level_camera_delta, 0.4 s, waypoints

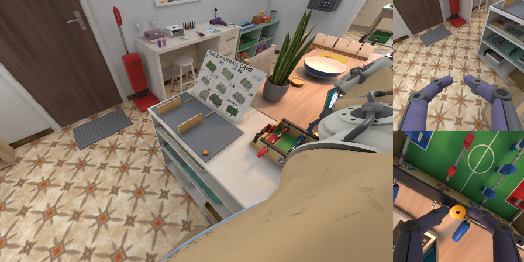R 572 555 478, 0 100 0, -94 0 34, 31, tips 0 -24 146, 0 23 147. L -544 438 -26, -7 64 76, 100 0 9, 17, tips 0 17 146, 0 -17 146. Base. Head -40 48. Camera 654, 0 74 67, 100 0 0

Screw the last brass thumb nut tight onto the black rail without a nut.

R500500500500402500501t500500500i500500500 L500500500500500500501t500500500i500500500 B500500500
